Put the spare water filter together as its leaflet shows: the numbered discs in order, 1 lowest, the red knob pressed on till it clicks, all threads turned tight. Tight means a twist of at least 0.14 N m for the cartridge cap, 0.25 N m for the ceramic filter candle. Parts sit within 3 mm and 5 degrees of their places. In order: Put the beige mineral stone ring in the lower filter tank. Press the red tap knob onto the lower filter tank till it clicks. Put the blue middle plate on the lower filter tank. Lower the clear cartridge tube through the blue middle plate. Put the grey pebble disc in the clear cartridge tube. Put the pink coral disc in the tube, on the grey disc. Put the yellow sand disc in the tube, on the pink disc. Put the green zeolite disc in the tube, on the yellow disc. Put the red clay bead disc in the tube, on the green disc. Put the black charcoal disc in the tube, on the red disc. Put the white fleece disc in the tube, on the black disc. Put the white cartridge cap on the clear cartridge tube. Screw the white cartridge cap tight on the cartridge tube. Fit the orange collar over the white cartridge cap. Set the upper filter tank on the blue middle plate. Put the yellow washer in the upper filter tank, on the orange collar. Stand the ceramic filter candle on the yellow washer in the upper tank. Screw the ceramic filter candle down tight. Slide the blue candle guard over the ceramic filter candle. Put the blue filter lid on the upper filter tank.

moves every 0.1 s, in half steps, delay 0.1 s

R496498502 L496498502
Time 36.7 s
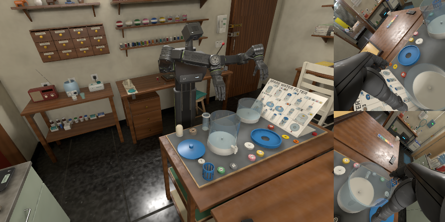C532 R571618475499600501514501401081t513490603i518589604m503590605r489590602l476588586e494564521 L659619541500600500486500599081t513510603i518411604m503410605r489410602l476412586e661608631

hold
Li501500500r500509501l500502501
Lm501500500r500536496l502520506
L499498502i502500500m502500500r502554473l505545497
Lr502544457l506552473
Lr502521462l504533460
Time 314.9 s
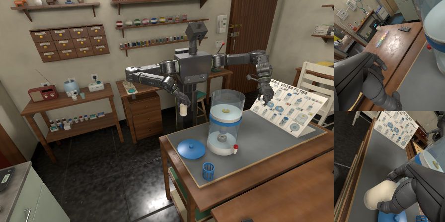C532 R519648498499600501600501497043t512511604i520566605m506568605r492536547l482535542e430596531 L633630467500600500499500600034t513493593i513429593m505463562r492466556l482467550e660588561

B501478573
B501478572
B500480567
B500482559
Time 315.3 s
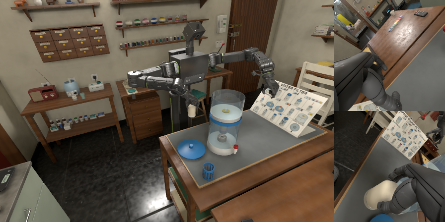C532 R533648493499600500598501519043t512511604i520566605m506568605r492536547l482535542e440596506 L652630487500600500477500597034t513493593i513429593m505463562r492466556l482467550e657588585

B500485549
B500489537
Rt502522496 B500493524
hold
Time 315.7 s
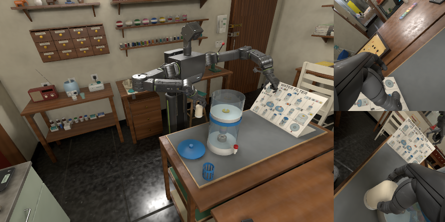C532 R544648491499600500594500534043t512511604i520566605m506568605r492536547l482535542e450596490 L662630504500600500463500593034t513493593i513429593m505463562r492466556l482467550e652588601

R500498503
hold
hold
hold
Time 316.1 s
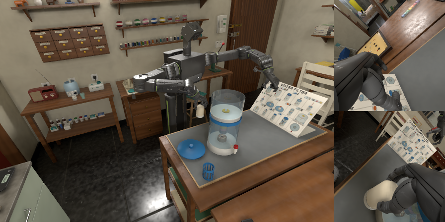C532 R545648491499600500594501535043t513511604i520566605m506567605r492536547l482535542e451596488 L663630505500600500461500592034t513493593i513429593m505463562r492466556l482467550e652588603

hold
R506480500
R513458500
R523426502
R528400502
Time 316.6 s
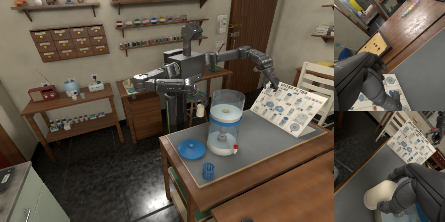C532 R546645491499600500594500535043t513511604i520566605m506567605r492536547l482535542e451596487 L663630505500600500461500592034t513493593i513429593m505463562r492466556l482467550e652588603

R532380504500498500500
R531368505e538448486
R528362505e538444489
R524360503500498500500e540442492
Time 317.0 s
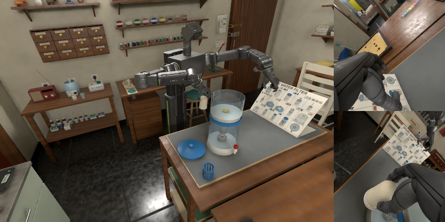C532 R551628491499600500593501536043t513511604i520566605m506567605r492536547l482535542e456590485 L663630505500600500461500592034t513493593i513429593m505463562r492466556l482467550e652588603

R523360499500498500500e543444492
R523360490500496500500e547442494
R528366474t503523496m499489497e554444493
R533378456500496500500e564446492
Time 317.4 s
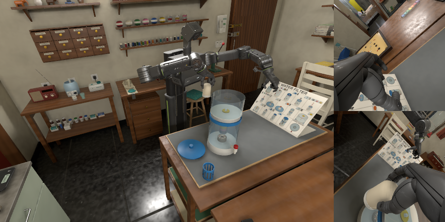C532 R555606490499600500593501537043t513511604i520566605m506567605r492536547l482535542e462581484 L663630505500600500461500592034t513493593i513429593m505463562r492466556l482467550e652588603

R544406431500496500500e573448493
R554436409500496500500e583454492
R562474394499496498500e589468490
R565506389499496498500e593478489
